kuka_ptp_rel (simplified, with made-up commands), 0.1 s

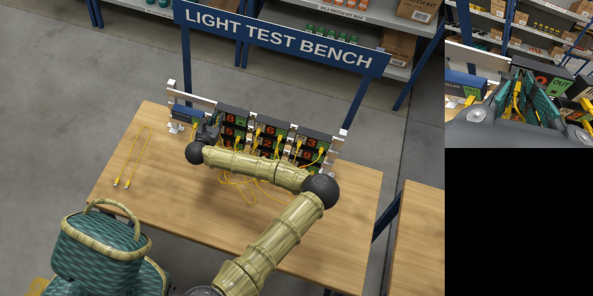R joints 89 41 72 111 8 80 106, 880 -168 1123, 92 -23 -31, -24 -97 -1, 15. Torso joints 814. Base. Camera -192 -264 2591, 54 4 -84, 11 -99 3

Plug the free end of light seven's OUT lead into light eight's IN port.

GRIP(5.9)
